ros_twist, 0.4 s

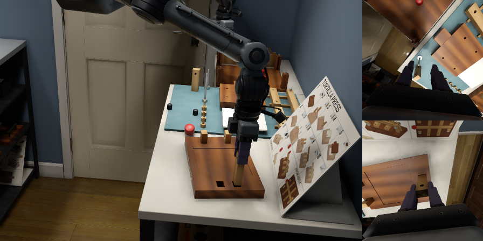R 607 -410 124, -1 0 -100, 35 -94 0, 29. L 400 330 200, -1 0 -100, 67 -75 0, 44. Base. Camera 694 -1494 759, -21 87 -45, 96 26 5

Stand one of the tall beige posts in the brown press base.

right_twist: {linear: {x: -0.001, y: 0.003, z: -0.021}, angular: {x: 0.00, y: 0.00, z: 0.00}}
right_gripper: {position: 0.000}
left_twist: {linear: {x: 0.000, y: 0.000, z: 0.000}, angular: {x: 0.00, y: 0.00, z: 0.00}}
left_gripper: {position: 0.044}
cmd_vel: {linear: {x: 0.000, y: 0.000}, angular: {z: 0.000}}
